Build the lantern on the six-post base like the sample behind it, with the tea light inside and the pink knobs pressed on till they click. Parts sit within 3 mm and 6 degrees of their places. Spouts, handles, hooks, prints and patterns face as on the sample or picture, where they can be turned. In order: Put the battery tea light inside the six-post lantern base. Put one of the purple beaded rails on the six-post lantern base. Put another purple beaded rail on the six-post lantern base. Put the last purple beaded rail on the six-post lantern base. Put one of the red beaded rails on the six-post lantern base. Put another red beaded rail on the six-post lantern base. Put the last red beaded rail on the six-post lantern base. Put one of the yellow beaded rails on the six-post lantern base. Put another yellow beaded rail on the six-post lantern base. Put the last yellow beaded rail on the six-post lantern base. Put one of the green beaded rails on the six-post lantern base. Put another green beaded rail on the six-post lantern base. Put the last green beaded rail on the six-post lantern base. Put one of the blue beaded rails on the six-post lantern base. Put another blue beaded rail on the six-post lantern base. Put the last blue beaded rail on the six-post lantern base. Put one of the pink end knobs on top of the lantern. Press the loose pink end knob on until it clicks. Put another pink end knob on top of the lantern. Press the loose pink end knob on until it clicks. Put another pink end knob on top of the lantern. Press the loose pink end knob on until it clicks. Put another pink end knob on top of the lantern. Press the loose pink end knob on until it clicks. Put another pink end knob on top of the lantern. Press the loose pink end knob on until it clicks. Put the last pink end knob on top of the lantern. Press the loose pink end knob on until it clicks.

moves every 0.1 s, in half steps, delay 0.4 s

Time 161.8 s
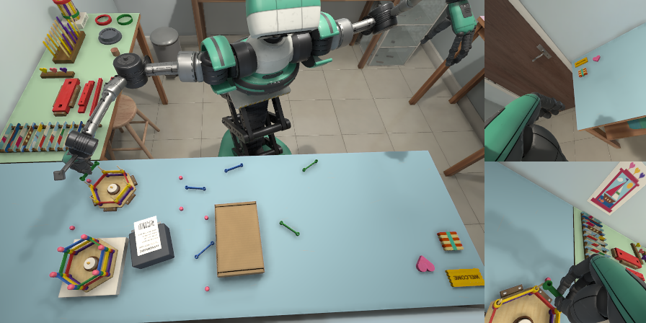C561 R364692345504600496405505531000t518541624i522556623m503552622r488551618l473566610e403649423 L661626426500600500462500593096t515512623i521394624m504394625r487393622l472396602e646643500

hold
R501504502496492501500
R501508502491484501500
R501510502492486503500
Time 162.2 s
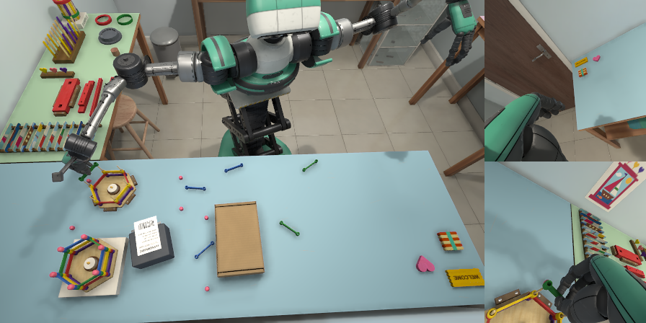C561 R363695346504600496406505533000t518541624i522556623m503552622r488551618l473566610e403649423 L661626426500600500462500593096t515512623i521394624m504394625r487393622l472396602e646644500

R500510500
R500512500
R500514500
R500522500
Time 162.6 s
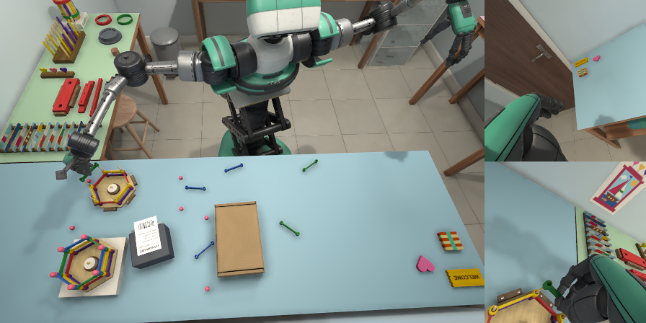C561 R363696346503600493404505526000t518541624i522556623m503552622r488551618l473566610e403649426 L661626426500600500462500593096t515512623i521394624m504394625r487393622l472396602e646644500

R500532500
R500536500
R500534500
R500526500
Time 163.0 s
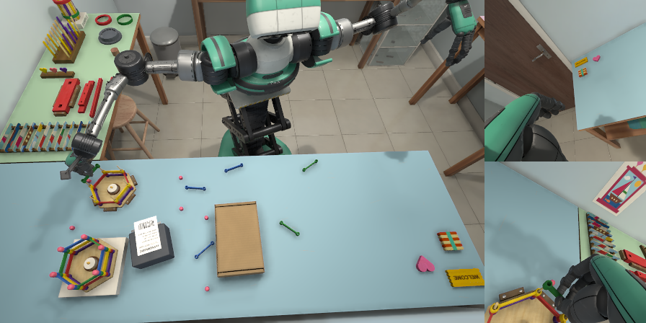C561 R363699346502600492403504525000t518541624i522556623m503552622r488551618l473566610e403650428 L661626426500600500462500593096t515512623i521394624m504394625r487393622l472396602e646644500

R500514500
hold
hold
hold
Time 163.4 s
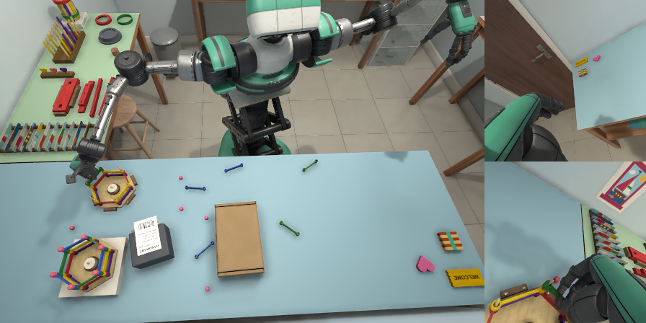C561 R363706346502600492403504525000t518541624i522556623m503552622r488551618l473566610e403650427 L661626426500600500462500593096t515512623i521394624m504394625r487393622l472396602e646644500

Rt500510497i500496499m501499500r500501501
Rt501500500i500499500m500499500r500499500
Rt500499500i500501500m500501500r500501500l500501500
R498496501t500498499i500501499m499501499r500502500l500502500
R498480501t499498499i500502499m500502499r500503500l500503500e500504503
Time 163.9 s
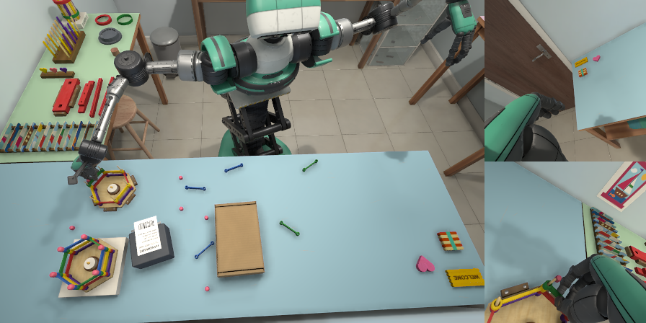C561 R363707346502600492403504525000t518541624i522556623m503552622r488551618l473566610e403650427 L661626426500600500462500593096t515512623i521394624m504394625r487393622l472396602e646644500

R498460501t499498500i500503500m500503500r500504500l500504500e500504503
R503446498t499497500i500504500m500503500l500502500e500502500
R513444498500496500500t499495500i500504501m500505501r500506501l500499500
R543452488502490499500t498495501i499503502m501505502r500506502l500497500
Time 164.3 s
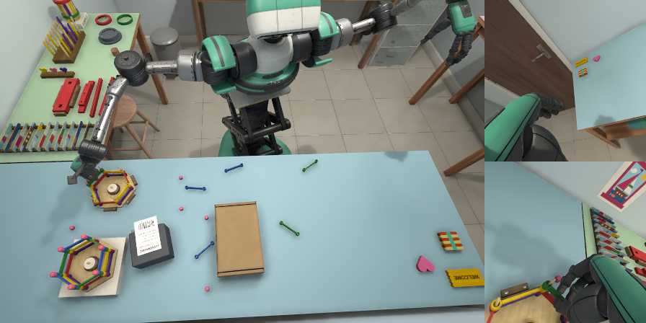C561 R363707346502600492403504525002t518539624i522558623m502554623r488552618l472567610e403650427 L661626426500600500462500593096t515512623i521394624m504394625r487393622l472396602e646644500

R573462482502484499500t498495501m501505502r500506502l500496500
R600474475502480499500i499499502r500504502
R610480475501478502500i500499501m501502501
R616486473501476502500r500502501
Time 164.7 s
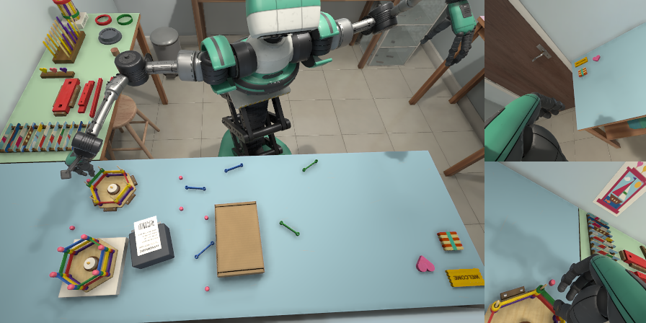C561 R364696345502600492403504524010t517535623i522562623m502559623r488557619l472569610e403650428 L661626426500600500462500593096t515512623i521394624m504394625r487393622l472396602e646644500

R616488473503474500500
R616492473502476499500e502504469
R618492472502476499500e504506460
R618494472502476499500
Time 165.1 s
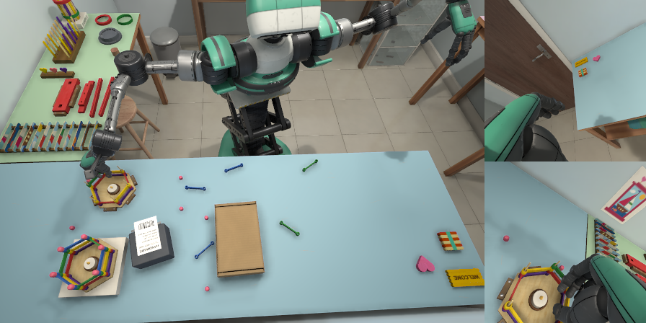C561 R384691341503600493401503510016t515531624i521562626m504563625r488562621l472565610e403649427 L661626426500600500462500593096t515512623i521394624m504394625r487393622l472396602e646643500

R618494472502474499500
R616496473500474500500
R616496473500476500500
R616498473503476500500
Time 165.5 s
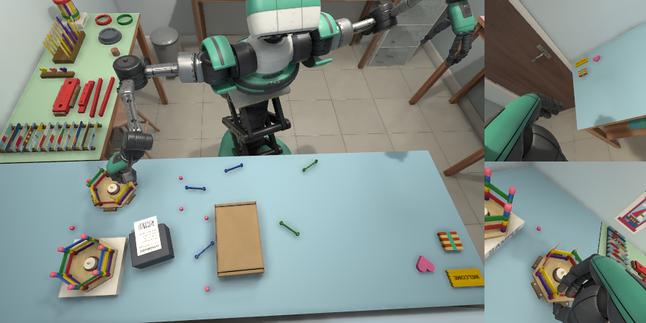C561 R408689335503600495400503493016t515531624i521562626m504563625r488563622l472565610e403649421 L661626426500600500462500593096t515512623i521394624m504394625r487393622l472396602e646644500

R618500472503476500500
R618502472500476500500
R618502472500476500500
R617502475500474500500
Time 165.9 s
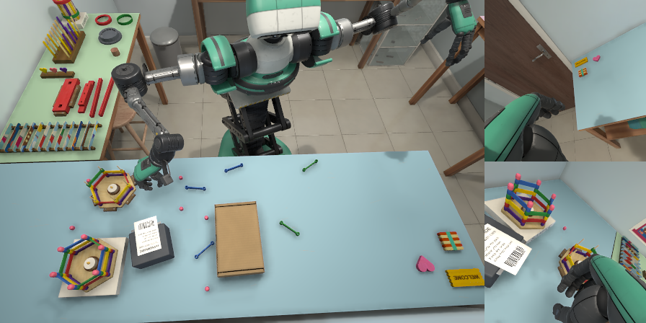C561 R431689330503600496403502476016t515531624i521562626m504563625r488563622l472565610e406649410 L661626426500600500462500593096t515512623i521394624m504394625r487393622l472396602e646643500

R616504473501474502500
R616504473500476500500e557494425
R618506472500476500500
R616506473500476500500
